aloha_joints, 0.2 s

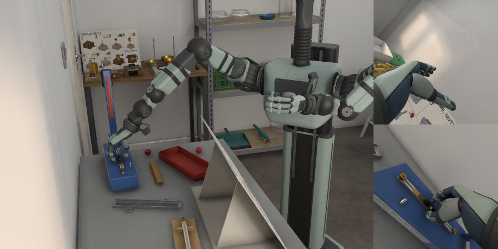R joints 128 13 -24 84 1 -7 20, 583 -482 69, 2 -2 -100, 74 -67 3, 21, tips 13 22 105, 20 56 106, 5 56 106, -8 34 56. L joints 143 34 20 137 -60 50 0, 486 49 356, 37 -91 17, -92 -39 -10, 81, tips 13 10 103, 18 -89 104, 3 -89 105, -11 -90 102. Torso joints 665. Base. Camera 1606 509 755, -77 -52 -37, -54 84 -4
[2.495, 0.587, 0.343, 2.396, -1.041, 0.878, 0.002, 1.00, 0.013, 0.010, 0.103, 0.018, -0.089, 0.104, 0.003, -0.089, 0.105, -0.011, -0.090, 0.102, 2.242, 0.232, -0.424, 1.473, 0.024, -0.119, 0.345, 0.27, 0.013, 0.022, 0.105, 0.020, 0.056, 0.106, 0.005, 0.056, 0.106, -0.008, 0.034, 0.056, 0.665, 0.000, 0.000, 0.000]

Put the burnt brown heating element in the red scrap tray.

[2.495, 0.587, 0.343, 2.397, -1.041, 0.878, 0.002, 1.00, 0.013, 0.010, 0.103, 0.018, -0.089, 0.104, 0.003, -0.089, 0.105, -0.011, -0.090, 0.102, 2.243, 0.231, -0.424, 1.474, 0.025, -0.119, 0.345, 0.21, 0.013, 0.025, 0.105, 0.020, 0.052, 0.106, 0.005, 0.053, 0.106, -0.008, 0.034, 0.055, 0.665, 0.000, 0.000, 0.000]
